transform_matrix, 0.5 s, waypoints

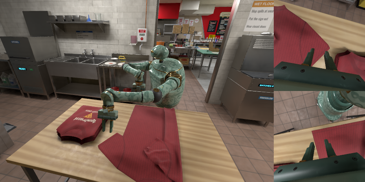R 356 87 922, 0 1 -100, -89 45 1, 34. L 675 463 926, 14 32 -94, 89 -45 -2, 34. Base. Camera 678 1059 1467, -27 -86 -43, -96 29 2
right matrix: -0.447 -0.894 -0.003 0.356 -0.894 0.447 0.008 0.087 -0.006 0.006 -1.000 0.922; gripper: 0.034
left matrix: 0.428 0.893 0.142 0.675 0.833 -0.450 0.321 0.463 0.350 -0.019 -0.936 0.926; gripper: 0.034
base: 0.000 0.000 0.000

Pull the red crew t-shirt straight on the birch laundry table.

right matrix: -0.604 -0.797 -0.007 0.363 -0.797 0.604 0.005 0.076 0.000 0.008 -1.000 0.825
left matrix: 0.599 0.760 0.251 0.712 0.688 -0.649 0.324 0.471 0.409 -0.021 -0.912 0.821
